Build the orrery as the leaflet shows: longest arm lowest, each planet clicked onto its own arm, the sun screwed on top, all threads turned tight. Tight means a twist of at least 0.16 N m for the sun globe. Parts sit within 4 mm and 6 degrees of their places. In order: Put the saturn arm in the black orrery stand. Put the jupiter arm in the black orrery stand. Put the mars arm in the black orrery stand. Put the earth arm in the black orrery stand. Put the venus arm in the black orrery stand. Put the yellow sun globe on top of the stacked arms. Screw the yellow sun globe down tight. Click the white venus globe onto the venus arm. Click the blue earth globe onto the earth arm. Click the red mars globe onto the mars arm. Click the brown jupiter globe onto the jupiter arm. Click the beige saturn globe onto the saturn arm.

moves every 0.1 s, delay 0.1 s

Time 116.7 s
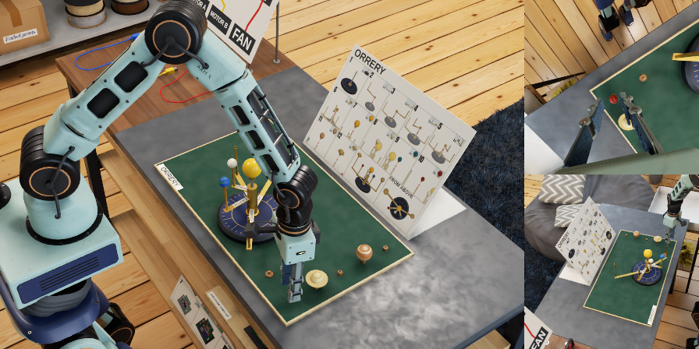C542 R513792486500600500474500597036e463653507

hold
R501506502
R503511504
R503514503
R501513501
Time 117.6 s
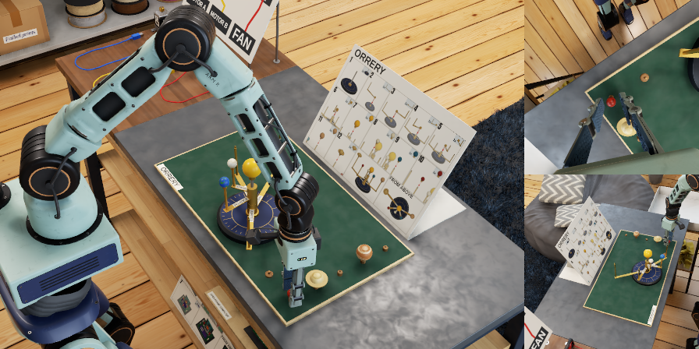C542 R514798487500600500474500597036e467657507

hold
hold
hold
hold
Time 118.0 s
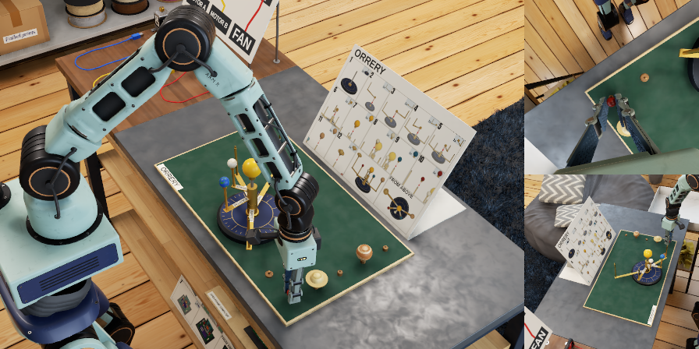C542 R514798487500600500474500597018e467657507

hold
hold
hold
R500493500
R500485500
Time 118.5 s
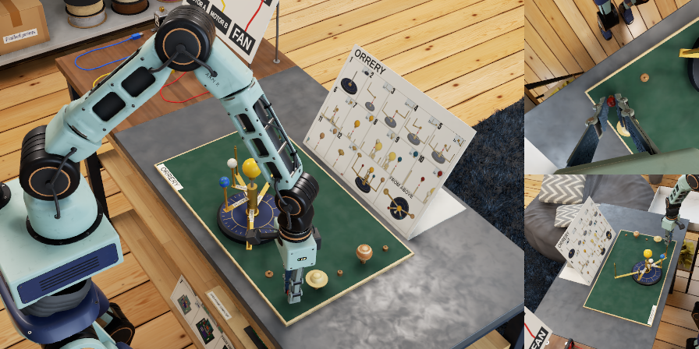C542 R514797487500600500474500597017e466656507

R500473500
R500463500
R500453500500499500500
R500447500
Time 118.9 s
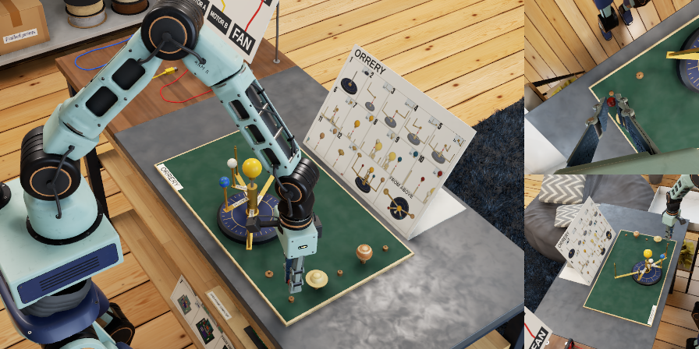C542 R514781487501600500474500596017e457648508

R498446503500498501500
R497449508500498501500
R493456521500498501500
R488467535500497501500
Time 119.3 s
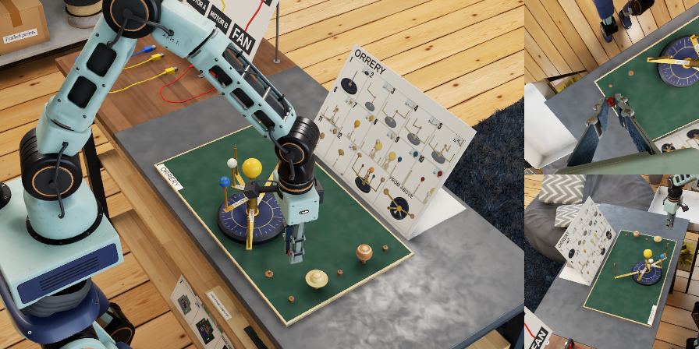C542 R513761489501600500472500596017e443638509

R485480545
R483489550500498500500
R482494552501498500500
R482493552501498501500
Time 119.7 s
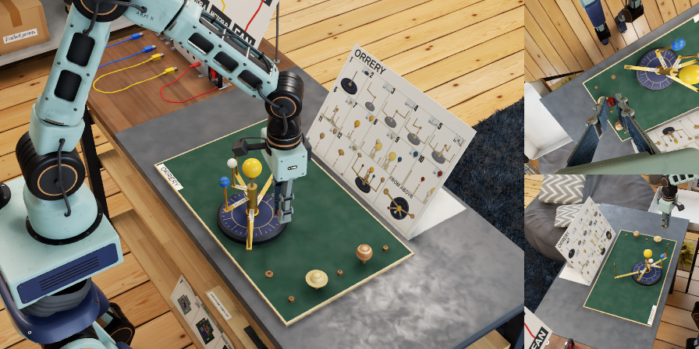C542 R507753509501600499468501595017e432634512

R481493553501498501500
R482494552500498500500
R482494552500498500500
R483493551501498501500
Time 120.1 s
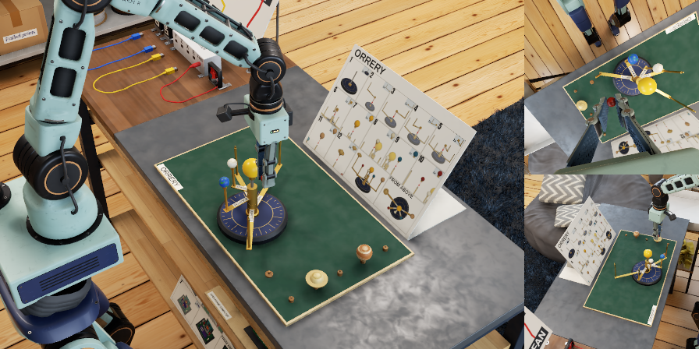C542 R498750532501600499465501594017e426633515

R482493552501498501500
R482494552501498500500
R482496551501498500500
R483499549501498500500
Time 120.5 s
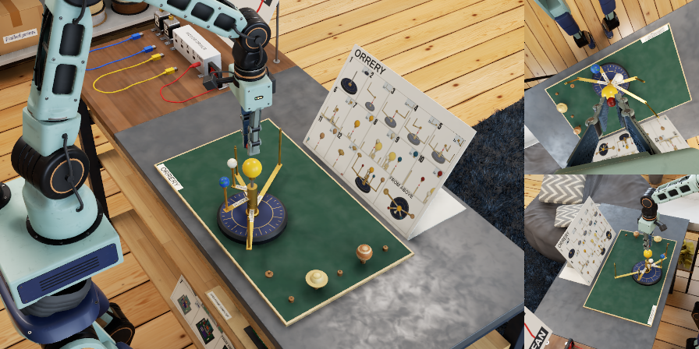C542 R491748554501600499463501593017e423633520

R485513542500498500500e502507522
R489527531e506510524
R494530517501499500500e508509519
R498523506
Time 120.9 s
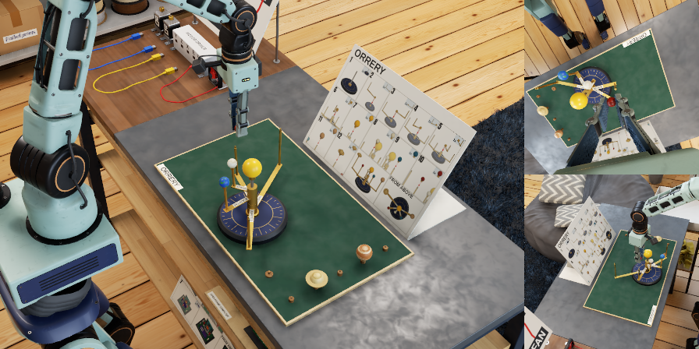C542 R485756571500600499460501592017e425637529

R500511500
hold
hold
hold
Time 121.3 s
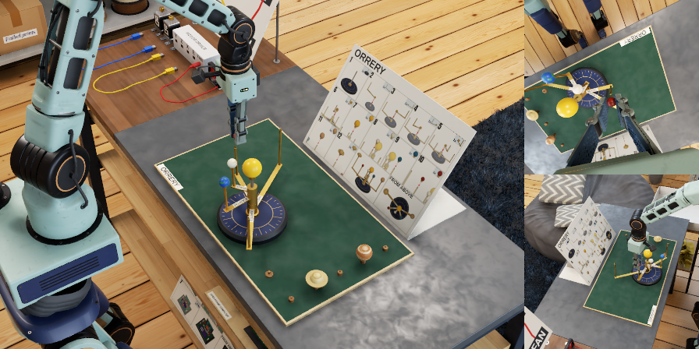C542 R485759571500600500460500592017e426637530

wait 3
R498502499
R496503499499500500500
R496504499
R497504499499500500500
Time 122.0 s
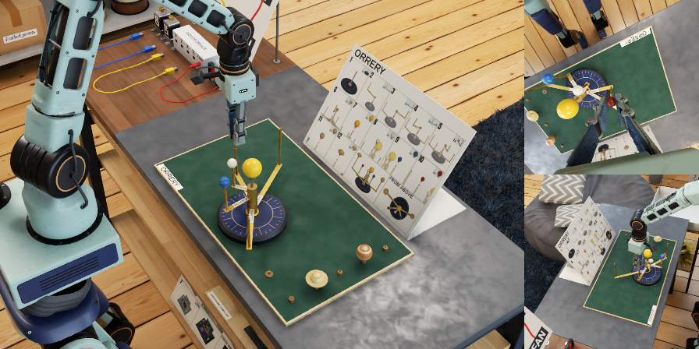C542 R483760570501600499460501592017e426637531

R499504500
R500504500
R500504500
R499504500
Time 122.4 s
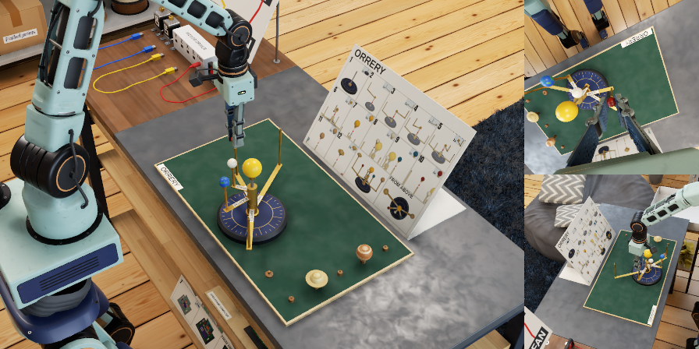C542 R483762570500600499460502592017e426638531

R499505501499500499500
R499505502498500499500
R500505502498500499500
R500505502498500499500
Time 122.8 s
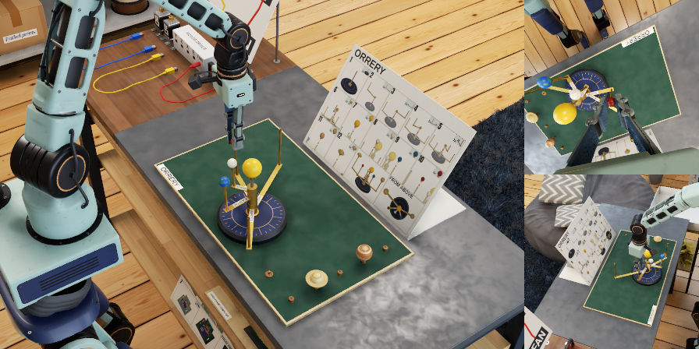C542 R483764571501600497460504592017e426639533

hold
hold
hold
R499504500
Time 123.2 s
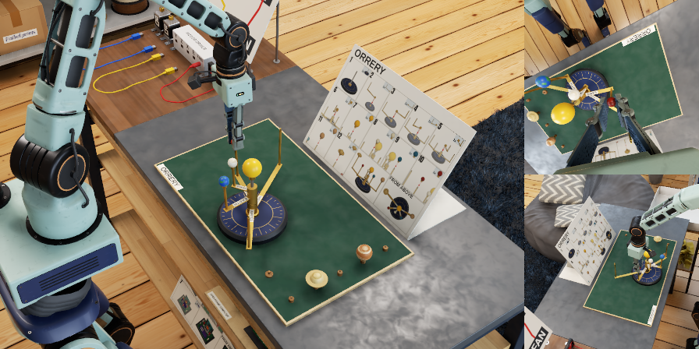C542 R483764571502600496460505592017e426639534

R499506500499500500500
R499508501498500500500
R499509501498500500500
R499510500498500500500
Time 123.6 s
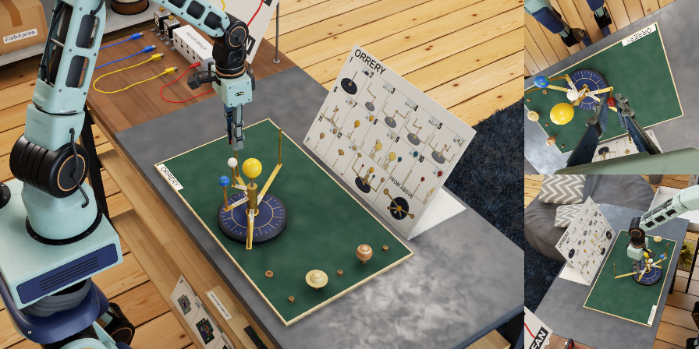C542 R483765572503600494460507592017e427639536

R498510500
hold
hold
R499506498500500501500
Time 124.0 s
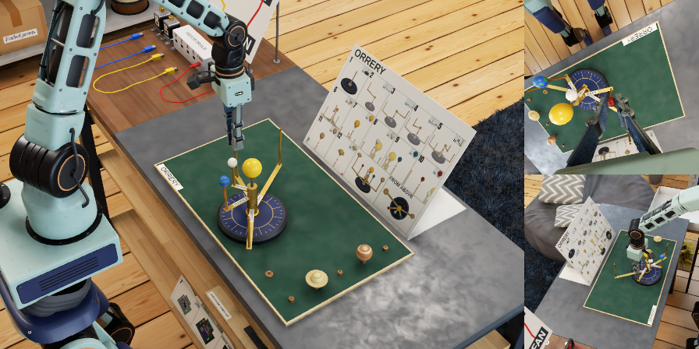C542 R483765572504600493460508591017e426640536

R500502497501500501500
R500499496502500502500
R501497496503500502500
R501496497
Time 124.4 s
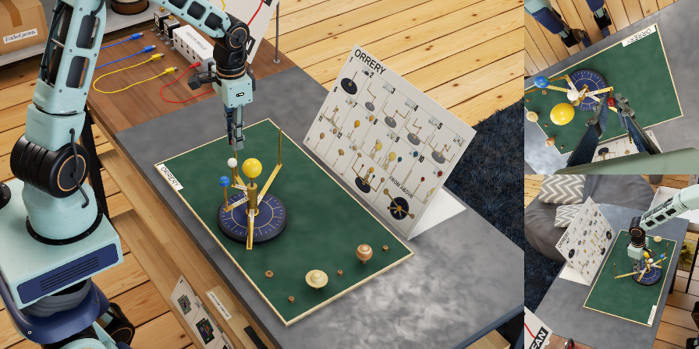C542 R483764571501600497460503592017e427639533

R500496498
R500497499
hold
hold
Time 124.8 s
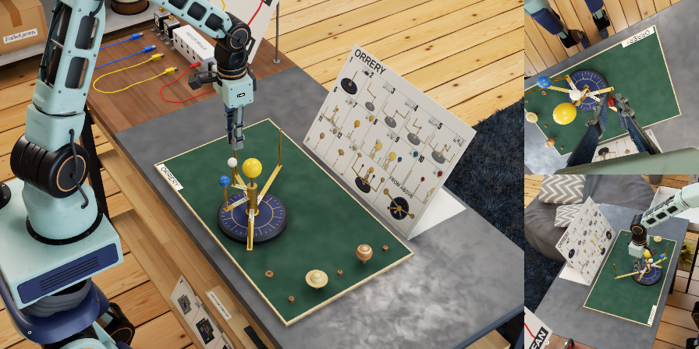C542 R483763570501600497460503592017e427638532

R500500500
R500502500500500500515
hold
hold
hold
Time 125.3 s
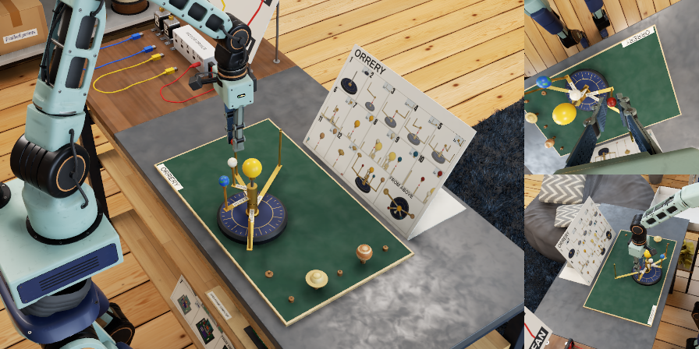C542 R483764570501600498460503592032e427638533

hold
hold
R500491500
R500480500
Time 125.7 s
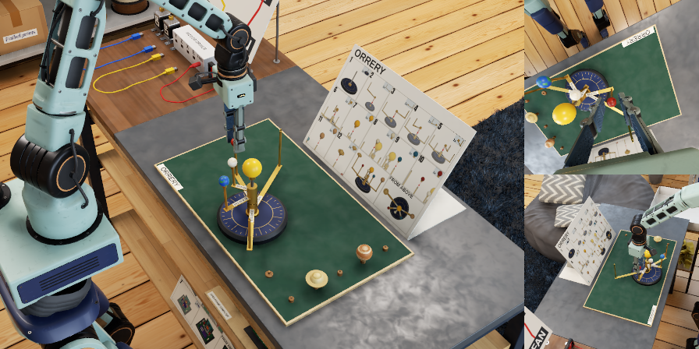C542 R483761570501600498460503592032e426638532

R502467498501501500500
R507461495501502500505
R521477483500503501500
R535499472500503501506
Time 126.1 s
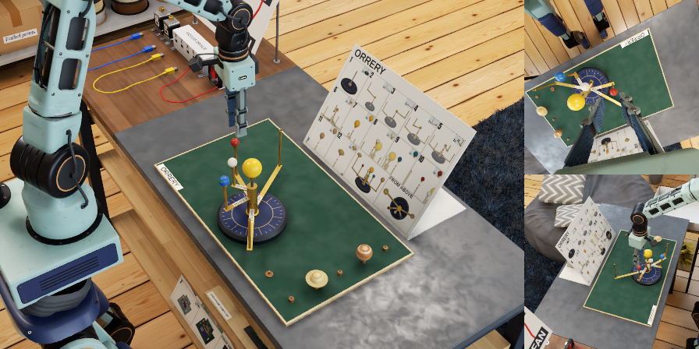C542 R487749567501600498462502593037e424635526

R541516467
R541521467500502500500
R540522468501503500500
R540522468501502500505
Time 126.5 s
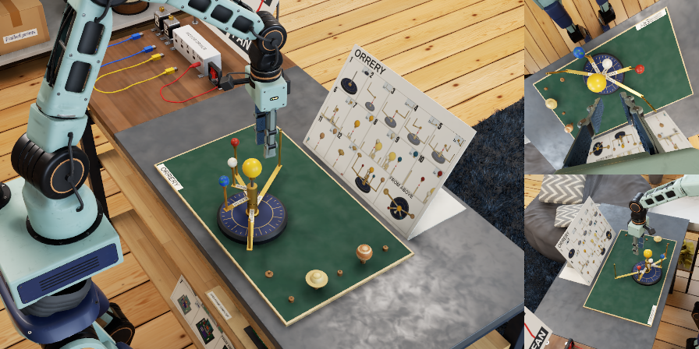C542 R505757553500600499466501594039e436640528

R540522467500502500500
R540522468500502499500
R541522467500502499500
R540522468500502499504
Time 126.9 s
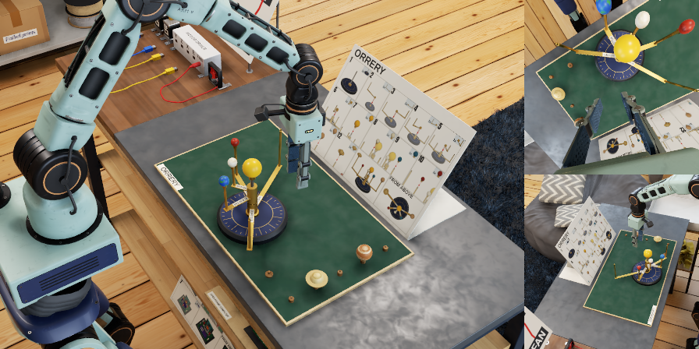C542 R525768537499600500469500595046e451648527

R540522468500502499500
R540522468500502499500
R540521468500502499500e531529492
R540522467500502499504
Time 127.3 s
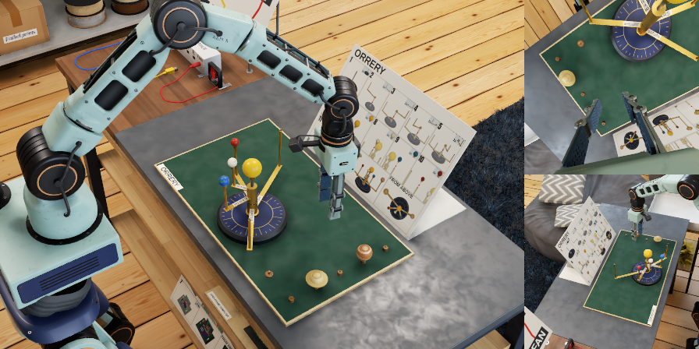C542 R542777523499600500472500596050e466660523

R538522469500502499500
R534521473500502499500
R523520482
R512518492500501498500
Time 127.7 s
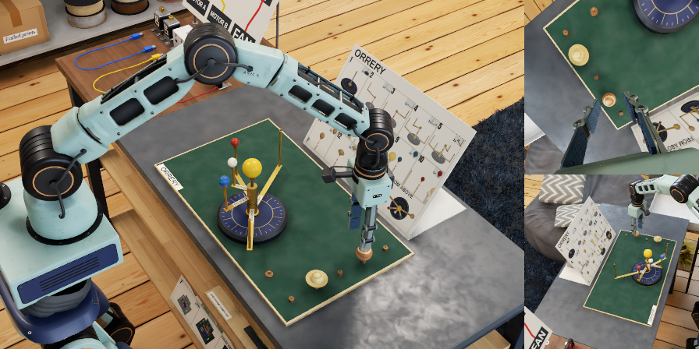C542 R554785514499600500474499597052e478674517

R504510498
hold
R500500500
hold
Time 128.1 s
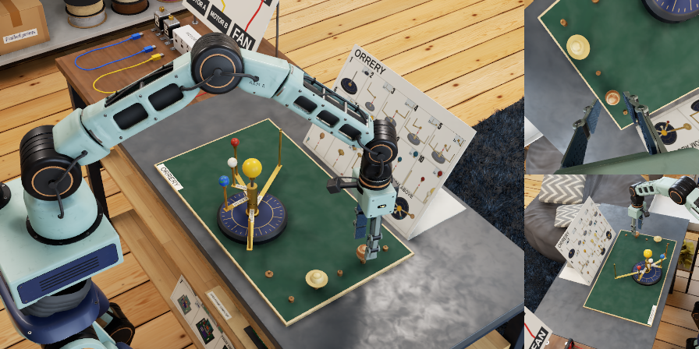C542 R555788513500600500475500597052e478675517

hold
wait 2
R501505501
R501511502
R501514502
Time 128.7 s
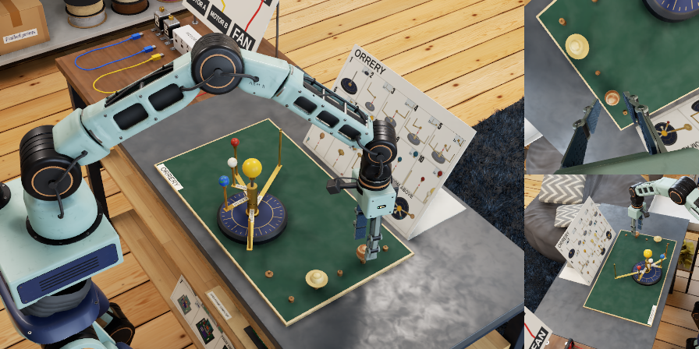C542 R555790514500600500475500597052e479677517

R501513501
R501512500
R501510500
R500505501
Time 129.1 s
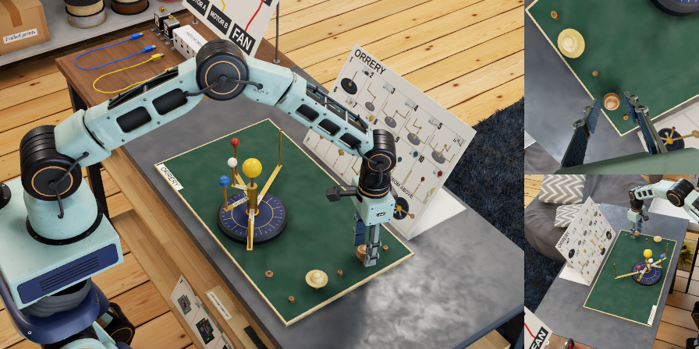C542 R556796514500600500475500597052e481680517

hold
R500500500
R501500500500500500460
R500500500500500500460
